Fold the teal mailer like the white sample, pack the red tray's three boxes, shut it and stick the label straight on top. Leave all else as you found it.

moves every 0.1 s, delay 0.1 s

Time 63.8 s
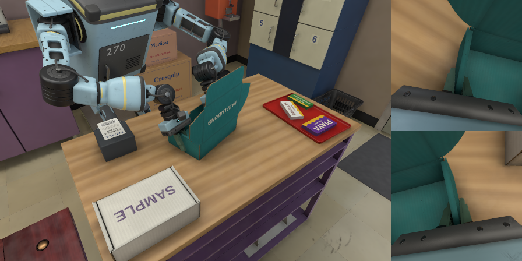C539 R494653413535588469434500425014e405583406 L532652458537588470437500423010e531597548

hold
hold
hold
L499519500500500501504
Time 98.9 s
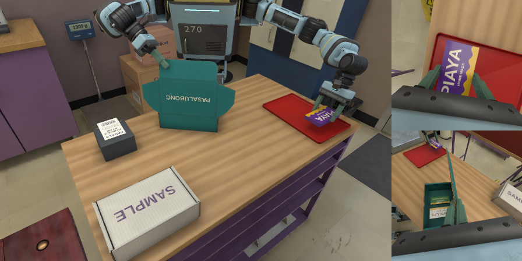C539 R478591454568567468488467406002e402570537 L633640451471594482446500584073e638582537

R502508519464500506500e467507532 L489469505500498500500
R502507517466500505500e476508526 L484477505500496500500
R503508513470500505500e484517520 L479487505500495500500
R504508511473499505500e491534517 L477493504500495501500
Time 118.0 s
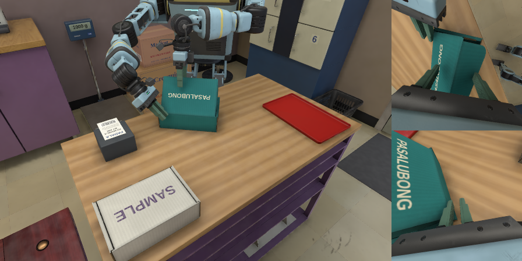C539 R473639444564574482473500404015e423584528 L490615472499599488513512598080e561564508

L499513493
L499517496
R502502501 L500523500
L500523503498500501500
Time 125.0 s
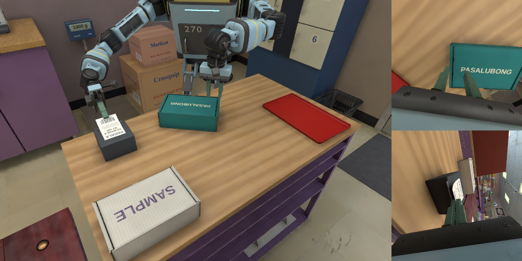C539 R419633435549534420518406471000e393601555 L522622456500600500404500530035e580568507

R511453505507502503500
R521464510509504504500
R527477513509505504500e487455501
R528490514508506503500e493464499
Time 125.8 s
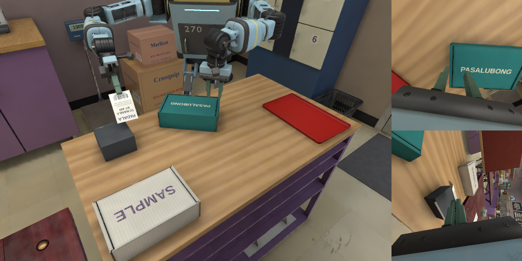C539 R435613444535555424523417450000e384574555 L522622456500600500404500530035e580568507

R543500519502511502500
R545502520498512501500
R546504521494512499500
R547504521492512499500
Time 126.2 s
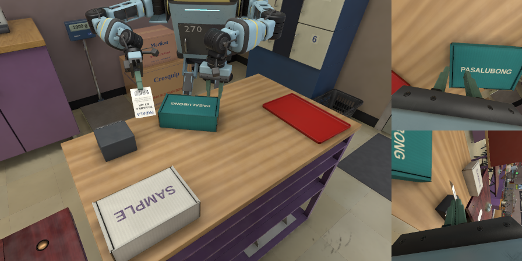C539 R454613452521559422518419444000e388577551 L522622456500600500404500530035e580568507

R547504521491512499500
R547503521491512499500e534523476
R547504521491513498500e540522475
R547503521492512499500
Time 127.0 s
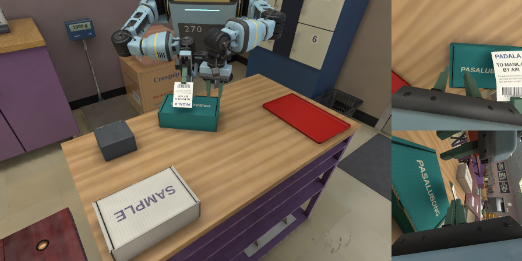C539 R493616471493537407497407463000e421597533 L522622456500600500404500530035e580568507

R508501504
R502501501499501500500
hold
hold
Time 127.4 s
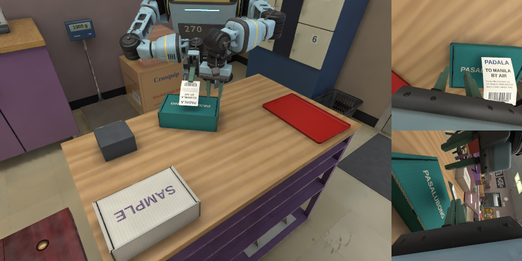C539 R498616474488534407495406466000e427599532 L522622456500600500404500530035e580568507

R500510498500501500500
R501521498500502500500e505507501 L498500500
R502526501 L489503499498501500500
R502525505500501500500 L478505499496502500500e484498500
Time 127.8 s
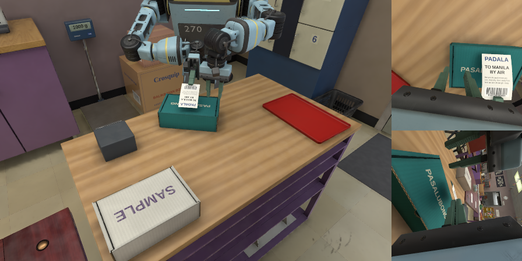C539 R498620473487534407495406466000e428601532 L521622456500600500404500530035e579568507

R501524507 L464508499494504500500
R501521507 L455510498493505501500
R501516506 L456515499493505501500
R500513504 L463516498494504501500
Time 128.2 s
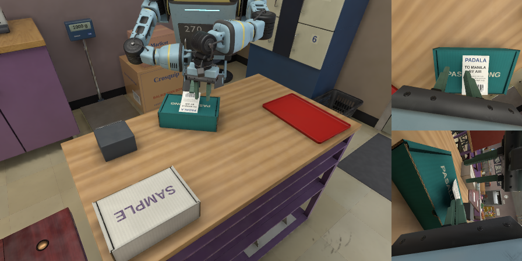C539 R499630476486534407495406467000e430606534 L507625456499600493406502534035e568569507

R500507502 L477519499496503500500
L489520500
L497519500
R500500500501500500514 L499516500
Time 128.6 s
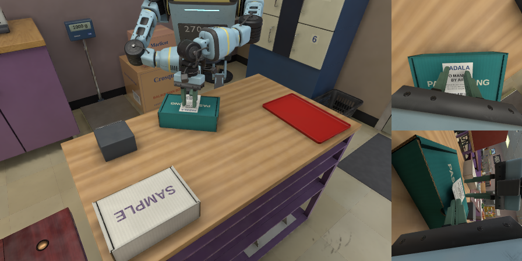C539 R499634477486534407495406467000e430608535 L497633455499599487408504538035e558573509

R500499500 L500509499
R500498500
R500498501 L501506500500500500500
R500496505 L501505500
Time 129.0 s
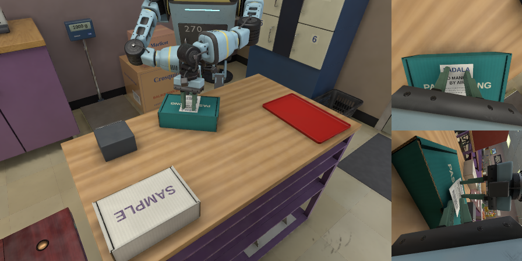C539 R499633477486535407495406466014e430608535 L496636455498599487408503538035e558575509

R499491518 L501498502e505495499
R497485530e496499500 L502492507
R489480529e488494501 L503491518
R481476520e481490502 L504497527
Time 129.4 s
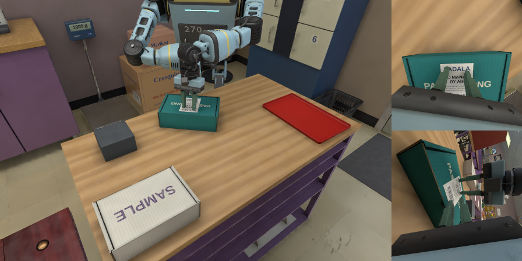C539 R498630484486535407495406466014e429608535 L497635456498599487408503538035e560574508

R480481511 L503508521
R486488506 L501515509
R493494502 L500511502
L501505501
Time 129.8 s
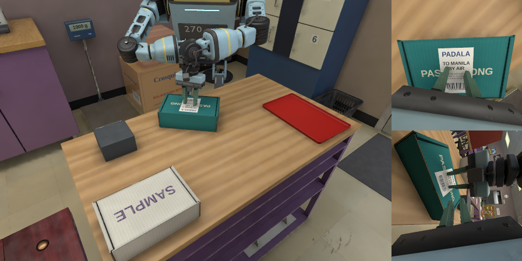C539 R491622490486535407495406466014e422604536 L498636464498599486408504538035e566574508

L501499503
L502492508
L503491518
L504497526
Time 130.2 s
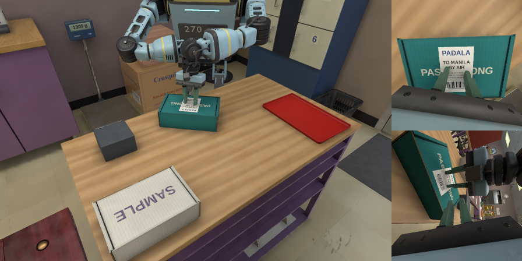C539 R491621490486535407495406466014e421604537 L498635466498599486408503538035e567574507

L503508520
L501515509
L500511502
L500505501
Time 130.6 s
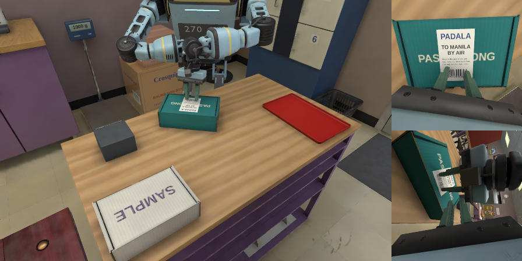C539 R491621490486535407495406466014e421604536 L499636473498599486408504538034e572575507

L500497501e499494499
L502486501
L511473499
L523468498
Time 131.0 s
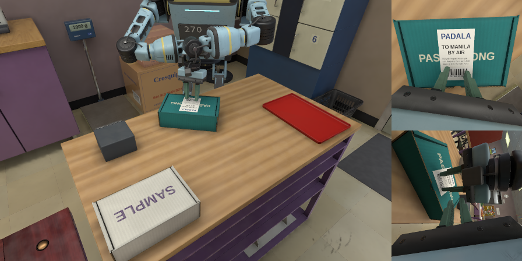C539 R491621490486535407495406466014e421605536 L499634474498599486408504538035e572573507

L535474497
L542482497
L545488498e542491505
L545488498e540491507
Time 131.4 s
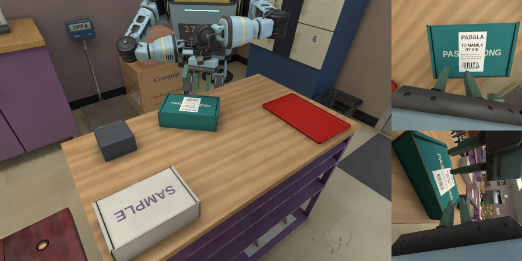C539 R491621490486535407495406466014e421604536 L513623473498599486408504538035e586568507

L544488498e539493509
L540490498e535495510
L530492498
L519495498
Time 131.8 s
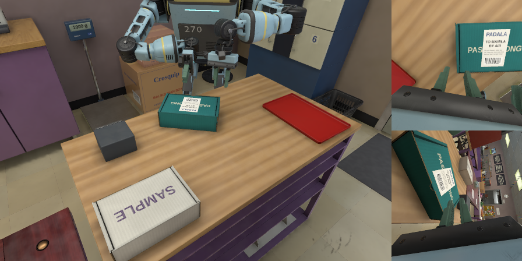C539 R491621490486535407495406466014e421604536 L531618473498599486408504538035e603564511

L509498499
hold
L500500500
hold
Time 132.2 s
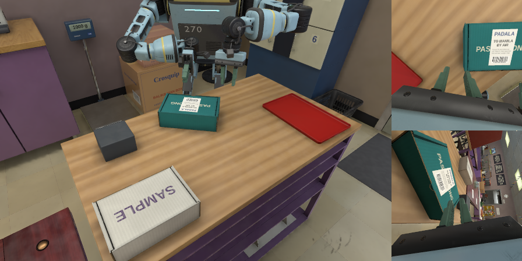C539 R491621490486535407495406466014e421604537 L537617472498599486408504538035e607564513

hold
hold
hold
hold
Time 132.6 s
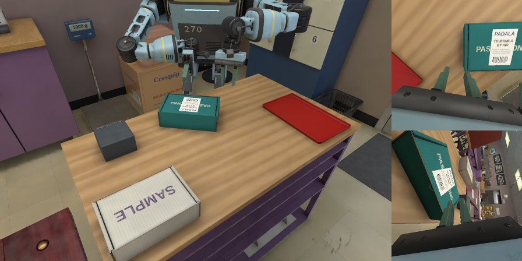C539 R491621490486535407495406466014e421604536 L537617472498599486408504538035e607564513

hold
hold
hold
hold
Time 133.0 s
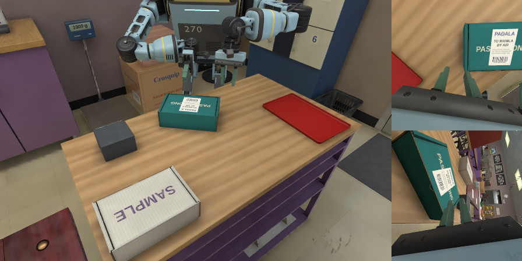C539 R491621490486535407495406466014e421604536 L537617472498599486408504538035e607564513

done
